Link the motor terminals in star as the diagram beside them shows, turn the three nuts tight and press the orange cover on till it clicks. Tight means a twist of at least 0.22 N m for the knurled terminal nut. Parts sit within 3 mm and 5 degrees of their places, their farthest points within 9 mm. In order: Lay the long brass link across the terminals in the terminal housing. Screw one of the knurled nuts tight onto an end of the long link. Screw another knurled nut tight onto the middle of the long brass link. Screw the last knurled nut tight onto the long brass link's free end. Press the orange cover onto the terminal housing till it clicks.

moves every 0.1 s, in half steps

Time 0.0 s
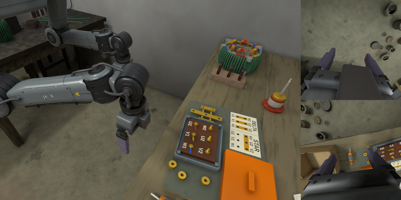C541 R490615336500600500548500588094e402579342 L472632428500600500452500412094e391588467

hold
B500500502
B500500507
B501500515
B502500523
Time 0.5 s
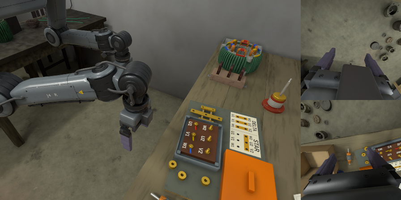C541 R492615339500600500545500589094e403579342 L471632431500600500455500411094e390588468

B502500530
B502500536
B503500542
B503500549
B503500555
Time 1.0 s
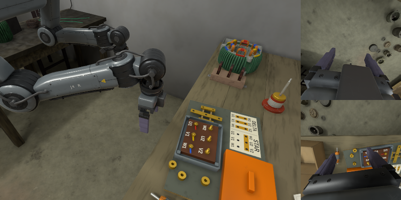C541 R502615356500600500532500595094e414579346 L468632443500600500468500405094e382588468

B504500560
B504500565
B504500569
B505500572
B505500576
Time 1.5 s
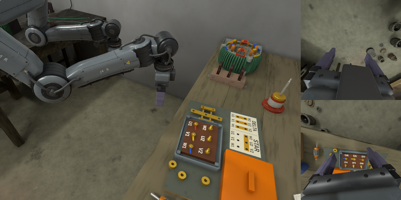C541 R513615392500600500504500600094e430579357 L456632467500600500496500400094e368588466

B505500578
B505500580
B505500581
B505500582
B505500581
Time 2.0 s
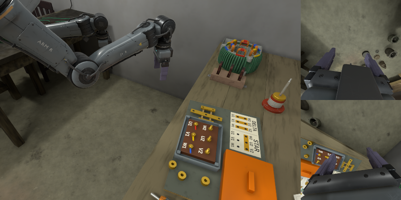C541 R513615434500600500473500596094e445579375 L436632487500600500527500404094e352588460

B505500580
B505500578
B505501577
B504502574
B503502570
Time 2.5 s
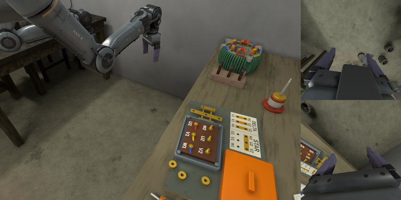C541 R501615473500600500446500584094e454579396 L412632501500600500554500416094e340588449

B503502566
B503501561
B503501556
B503501551
B503501545
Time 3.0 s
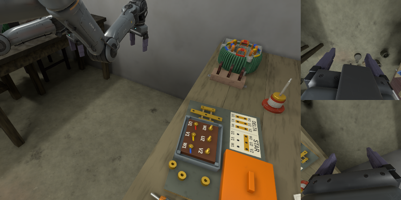C541 R485615498500600500429500570094e455579414 L391632506500600500571500430094e332588439

B502501538
B501500531
B500500525
B500500518
B500500510
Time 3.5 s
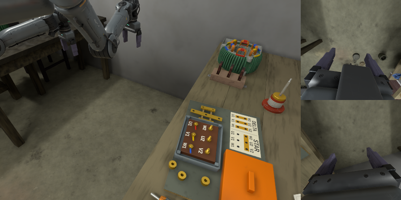C541 R475615508500600500422500563094e454579422 L381632506500600500578500438094e329588433

hold
hold
hold
hold
E497500
E484499
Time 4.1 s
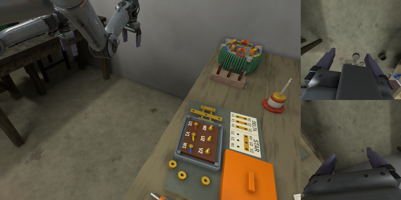C541 R475615508500600500422500562094e454579422 L381632506500600500578500438094e329588433

E460498
E431497
E402496
E377495
E357494
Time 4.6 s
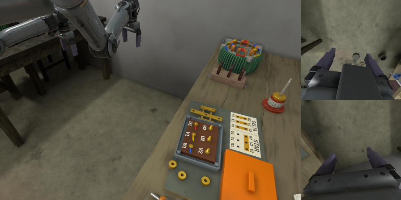C541 R475615508500600500422500562094e454579422 L381632506500600500578500438094e329588433

E343493
E337493
E338493
E347494
E362494
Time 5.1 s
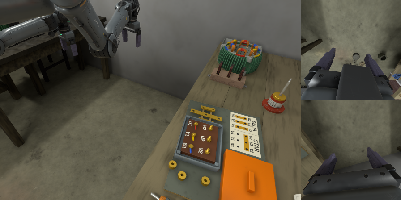C541 R475615508500600500422500562094e454579422 L381632506500600500578500438094e329588433

E383495
E410496
E441497
hold
hold
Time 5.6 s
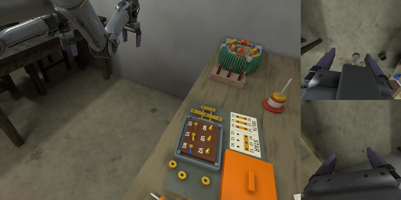C541 R475615508500600500422500562094e454579422 L381632506500600500578500438094e329588433

hold
hold
hold
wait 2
R520504483500508500460
R542510466500516500460
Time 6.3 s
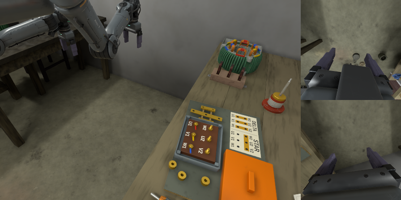C541 R477616507500600500423500564094e455579421 L381632506500600500578500438094e329588433

R567516446500524500460
R586520432500530500500
R594522425500532500460
R594522425500534500462
R595522427500534500500
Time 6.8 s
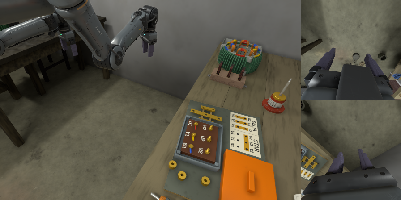C541 R502622487499600500447499585039e461584409 L381632506500600500578500438094e329588433

R597522426499532498500
R596522424498534499500
R594522425498534501500
R595522427500532500500
R596522424499532498500
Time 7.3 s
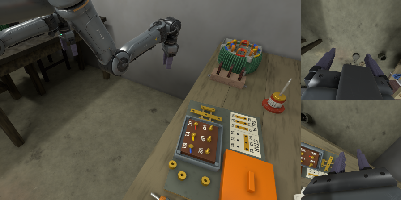C541 R529628466499600500477500597037e467585402 L381632506500600500578500438094e329588433

R594522425499534498500
R596522424499534498500
R594522425500534500500
R596520424500534500500
R595520427499532498500
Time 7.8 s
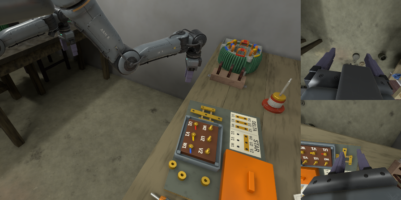C541 R556634445499600500510500600037e477581400 L381632506500600500578500438094e329588433

R594520425499532498500
R594522425499534498500
R592520430499532498500
R573516444499526498500
R551510461499518498500
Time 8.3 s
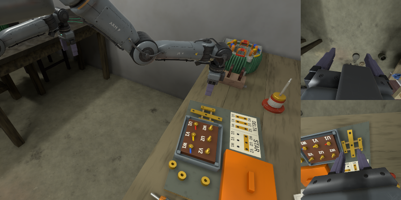C541 R579639426500600500537500593037e493570401 L381632506500600500578500438094e329588433

R525506480500510500500
hold
hold
hold
hold
hold
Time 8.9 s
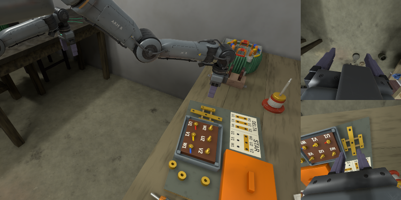C541 R581640425500600500540500592037e496568401 L381632506500600500578500438094e329588433

R500508500e500508500 L500508500e500508500
R500520500e500522500 L500520500e500520500
R500534500e500536500 L500534500e500534500
R500544500e500540500 L500544500e500540500
R500552500e501538502 L500552500e499540498
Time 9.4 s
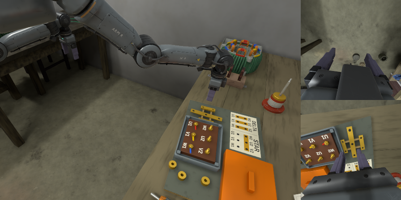C541 R581647425500600500540500592037e496574401 L381639506500600500578500438094e329595433

R500548500e501538502 L500548500e499540498
R500540500e500540500 L500540500e500540500
R500538500e500540500 L500536500e500540500
R500538500e500540500 L500538500e500540500
R500540500e500540500 L500540500e500540500
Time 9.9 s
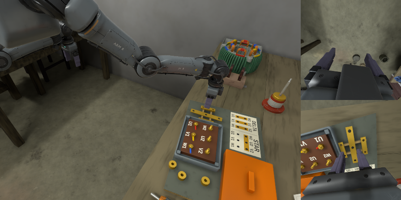C541 R581659425500600500540500592037e497585401 L381652506500600500578500438094e329606433

R500540500e500540500 L500540500e500540500
R500538500e500540500 L500538500e500540500
R501538502e500540500 L500538500e500540500
R500536500e498542501 L500536500e500540500
R500526500e498544499 L500528500e501540502
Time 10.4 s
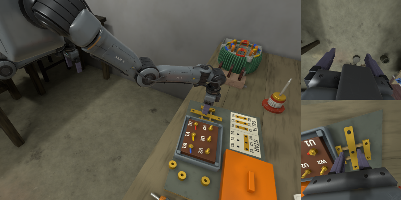C541 R581669425500600500540500592037e497596401 L381662506500600500578500438094e329617433

R500514500e498528499 L500514500e501524502
hold
hold
hold
hold
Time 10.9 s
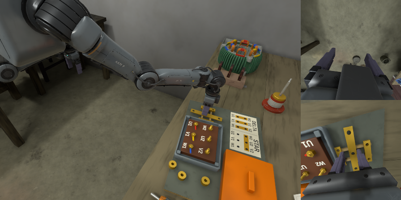C541 R581672425500600500540500592037e496600401 L381664506500600500578500438094e329620433

R511508501
R521516502
R518524503
R506532500499500498462
R498526501
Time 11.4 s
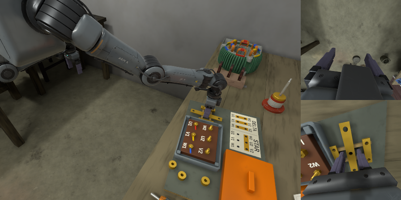C541 R584677425500600500540500592037e502594402 L381664506500600500578500438094e329620433

R500512500
hold
hold
hold
R501504502
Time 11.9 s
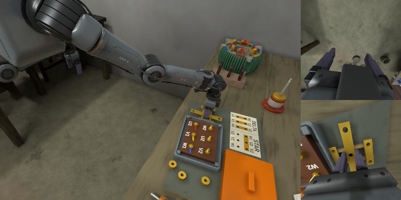C541 R584678425500600499540501592026e502593402 L381664506500600500578500438094e329620433

hold
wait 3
R501482502502482499500
R500458500502460499500
R493432485500440500500
R486418469500424500500
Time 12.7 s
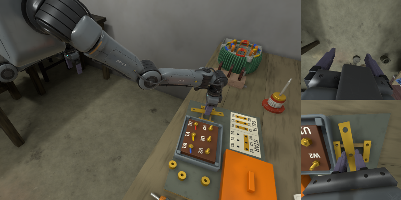C541 R583672425500600500519500598026e498599399 L381664506500600500578500438094e329621433

R470444436500418500500
R457476408498416501500
R451494394499416502500
R453494395499416502500
R454494397500416500500
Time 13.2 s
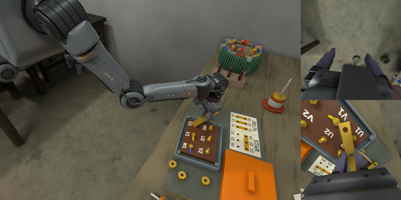C541 R572661400500600500437500578026e483613385 L381664506500600500578500438094e329621433

R455496401500420500500
R463498421498434501500
R477498446498454501500
R490498474501476502500
hold
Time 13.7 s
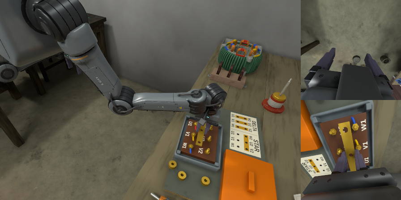C541 R564660382500600500407500536026e476617383 L381664506500600500578500438094e329620433

hold
hold
hold
R520504492
R541510485
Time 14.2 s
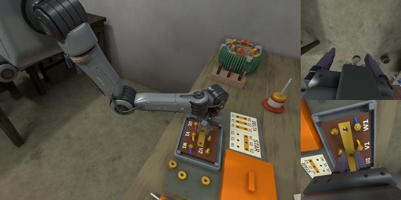C541 R567661381499600500406499535026e477616382 L381664506500600500578500438094e329620433

R553510482499500498500
R547510483
R526516490
R508522498
R498526501
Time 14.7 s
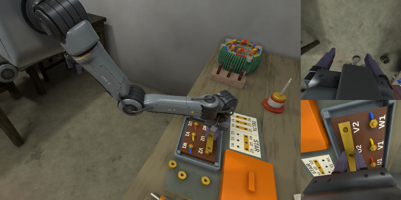C541 R575666378500600500406500535026e485612377 L381664506500600500578500438094e329620433

R498524499
R502522499
R502522499
R500514500
hold
hold
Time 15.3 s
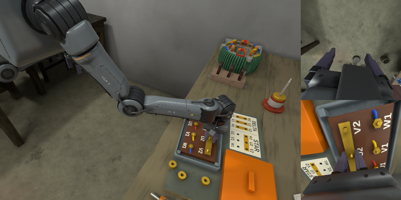C541 R575671378500600500406500535026e485612376 L381664506500600500578500438094e329620433

R498502501500500500518
hold
hold
hold
hold
hold
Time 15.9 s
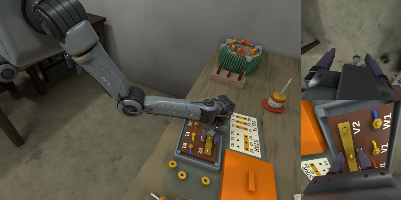C541 R574671378500600500406500535044e485612376 L381664506500600500578500438094e329621433

R502486499500498500500
R500464500500496500500
R495450483500494500500
R487452450500490500500
R477466419498488501500
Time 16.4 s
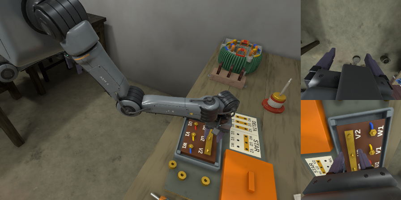C541 R573661370501600500404501529044e484613377 L381664506500600500578500438094e329620433

R469484399498488501500
R466496389501490502500
R465500387501490502500
R468506389500488500500
R470518394500488500500
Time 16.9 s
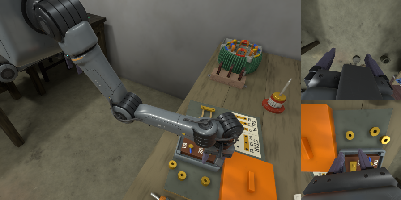C541 R563661340500600500402500518044e481614370 L381664506500600500578500438094e329620433

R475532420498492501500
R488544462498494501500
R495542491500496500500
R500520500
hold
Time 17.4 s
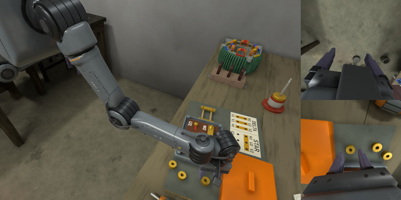C541 R561669332500600500401500514044e479614362 L381664506500600500578500438094e329620433

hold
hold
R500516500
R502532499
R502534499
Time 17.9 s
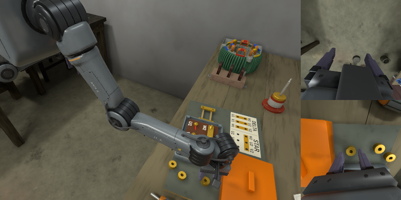C541 R561674332500600500401500514044e479614361 L381664506500600500578500438094e329620433

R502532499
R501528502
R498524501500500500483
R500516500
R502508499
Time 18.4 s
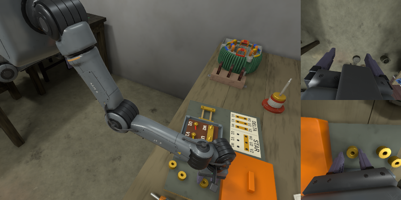C541 R561680332500600500401500514044e478613358 L381664506500600500578500438094e329620433

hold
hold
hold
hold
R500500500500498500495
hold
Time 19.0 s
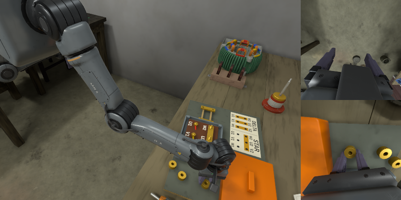C541 R561680332500600500401500513031e478613358 L381664506500600500578500438094e329620433

hold
R501474502500480500500
R501444504500456500500
R507418515500430500500
R510408533501410502500
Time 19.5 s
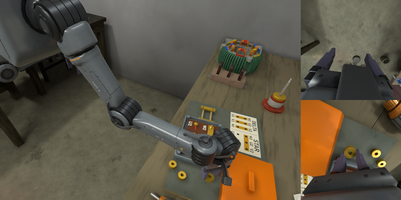C541 R562666334501600500404500472031e481613362 L381664506500600500578500438094e329620433

R521438569501404502500
R532478603498402501500
R535498621498400501500
R538500622501400502500
R539500620502402501500e532478524
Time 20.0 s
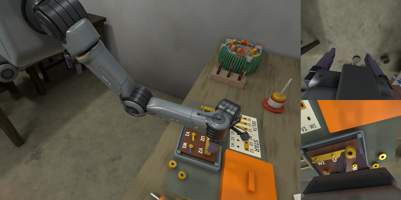C541 R571661363500600499467499405031e491608373 L381664506500600500578500438094e329620433

R539500620502402501500e529478520
R537502620502402499500e536472516
R538500616502406499500e545462509
R530500591502424499500e542460506
R519504563502446499500
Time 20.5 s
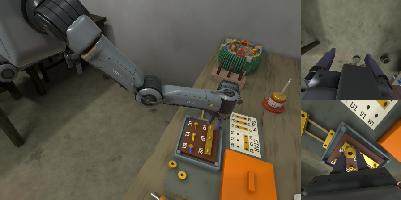C541 R580661391500600499544499410031e501600376 L381664506500600500578500438094e329620433

R507506531502472499500
R502500508
R500500500500500500500
R501500502
hold
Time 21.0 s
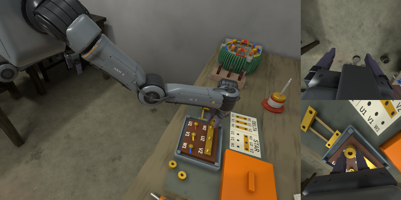C541 R581662395500600499555499417031e503598376 L381664506500600500578500438094e329620433

hold
hold
R491500492
R483502486
R486508490
R496512495
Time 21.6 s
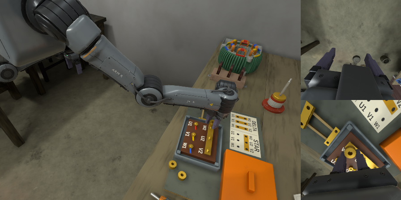C541 R578663393500600499555499416031e501599376 L381664506500600500578500438094e329620433

R502516499
R501518502
R500520500
R500520500500506500500
R499512502500534500500
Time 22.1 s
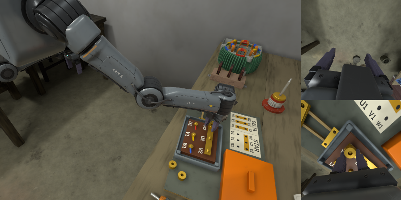C541 R578667393500600499555499416031e501599374 L381664506500600500578500438094e329620433

R497510505500568500500
R499510509500594500500e469530522
R499510509500606500500
R501510510502610499500
R503510510502612499500
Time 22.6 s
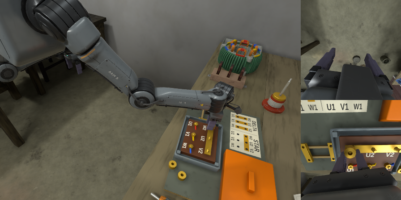C541 R578667396500600499472499404031e494606380 L381664506500600500578500438094e329620433

R507510508500612500500
R508510506500612500500
R510510505501612498500
R509510503501610498500
R511510501501610498500
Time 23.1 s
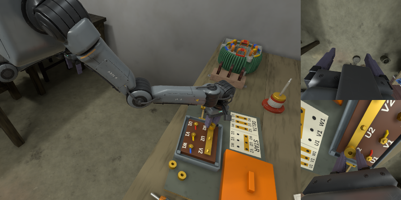C541 R580667397500600499405499468031e492607383 L381664506500600500578500438094e329620433

R510510499499610498500
R511510496499612498500
R511510495501612498500
R508510491501610498500
R507510489499610498500
